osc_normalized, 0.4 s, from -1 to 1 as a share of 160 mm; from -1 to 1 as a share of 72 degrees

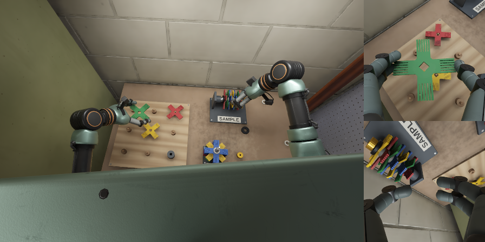R 485 -273 184, 18 35 -92, -73 67 11, 35, tips 0 -27 129, 12 25 131, -12 25 131. L 456 156 174, 47 -49 -73, -77 -64 -7, 91, tips 0 57 146, 12 -45 147, -12 -56 146. Base. Head -4 66. Camera 113 -4 809, 41 -3 -91, -7 -100 0

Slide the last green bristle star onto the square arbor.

[0.000, -0.003, -0.001, 0.000, 0.000, 0.000, 0.44, 0.000, 0.000, 0.000, 0.000, 0.000, 0.000, 0.000, 0.000, 0.000, -0.098, -0.068, 0.112, -0.001, 0.000, 0.018, -0.21, 0.000, 0.000, 0.000, 0.000, 0.000, 0.000, 0.000, 0.000, 0.000, 0.000, 0.000, 0.000, 0.000, 0.000]
